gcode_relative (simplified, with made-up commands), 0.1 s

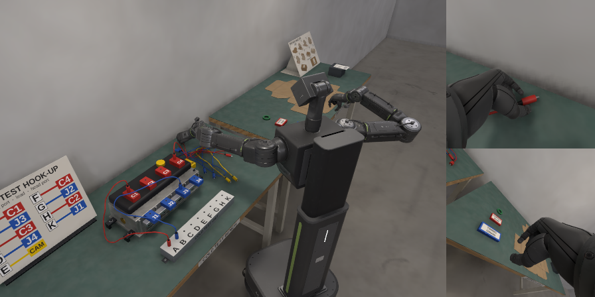R 381 -430 236, 30 -12 -95, 92 29 26, 15, tips 12 20 105, 13 59 105, 6 37 63, -8 34 55, -18 33 50. L 745 356 20, 60 -12 -79, -19 -98 0, 14, tips 12 -20 105, 13 -59 105, 5 -36 62, -8 -34 55, -18 -33 50. Base. Camera -873 852 1137, 74 -35 -58, -42 -91 1

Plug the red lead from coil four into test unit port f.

T1 G91 G1 X0.0 Y0.0 Z0.0 A0.0 B0.0 C0.0 S14.3
T2 G91 G1 X0.3 Y-0.4 Z-1.1 A0.0 B-0.2 C0.0 S14.4
